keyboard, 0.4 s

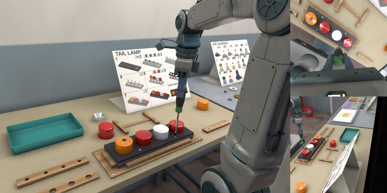R 138 274 691, 1 100 0, 30 0 96, 31. Base. Camera 1351, 2 40 92, 100 -6 0

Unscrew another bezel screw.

> d2 w1 q51 l1 x31
